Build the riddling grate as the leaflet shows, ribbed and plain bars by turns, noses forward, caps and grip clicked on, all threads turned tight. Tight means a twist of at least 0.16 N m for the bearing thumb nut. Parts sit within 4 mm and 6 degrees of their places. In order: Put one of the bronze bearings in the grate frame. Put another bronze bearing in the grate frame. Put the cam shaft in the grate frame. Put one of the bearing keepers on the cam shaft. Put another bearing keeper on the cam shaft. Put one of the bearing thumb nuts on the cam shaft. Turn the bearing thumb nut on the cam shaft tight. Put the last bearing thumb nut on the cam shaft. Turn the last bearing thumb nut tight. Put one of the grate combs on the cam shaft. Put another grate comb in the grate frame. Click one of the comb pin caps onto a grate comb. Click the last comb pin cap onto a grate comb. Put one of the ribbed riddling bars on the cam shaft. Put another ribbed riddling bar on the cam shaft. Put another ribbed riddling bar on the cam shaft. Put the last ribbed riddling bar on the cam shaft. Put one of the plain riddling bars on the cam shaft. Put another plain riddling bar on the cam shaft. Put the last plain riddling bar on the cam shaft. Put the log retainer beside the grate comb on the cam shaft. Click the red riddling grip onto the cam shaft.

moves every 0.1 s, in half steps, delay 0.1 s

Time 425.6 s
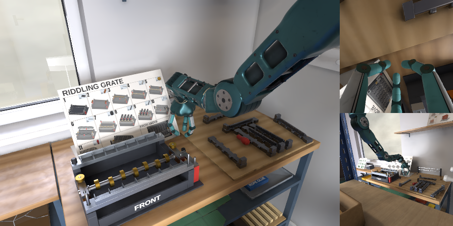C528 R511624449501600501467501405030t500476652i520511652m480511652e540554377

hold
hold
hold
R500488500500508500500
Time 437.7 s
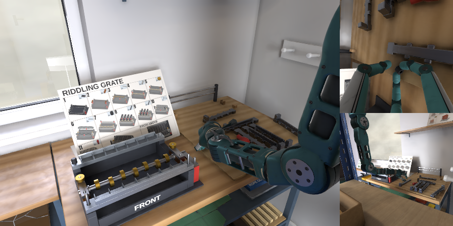C528 R535631436499577563501563423023t500478653i516509651m484509651e566571334

R499496506478498499500i503502501m498501501
R499496506478498499500m498501501
R500500504478498499500m498501501
R500502504474498500500
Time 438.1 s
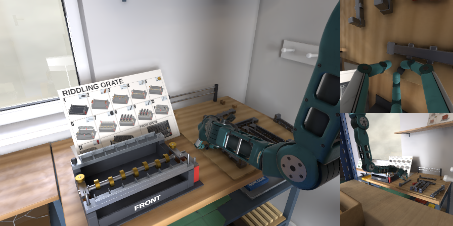C528 R535631437498586551502551414026t500478653i518510652m482510652e565570337

R499500506470498498500
R499500506468498497500
R499502506466496498500
R498504504464496498500
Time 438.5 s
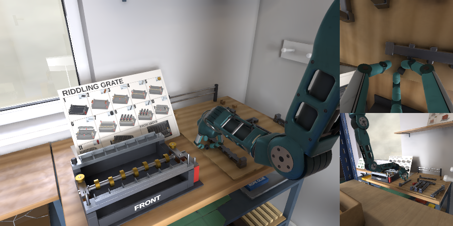C528 R535631438499594533504533406027t500478653i519511652m482511652e562570343

R498502506464496498500
R498502504468498499500
R500500504472498499500
R499500502479498498500
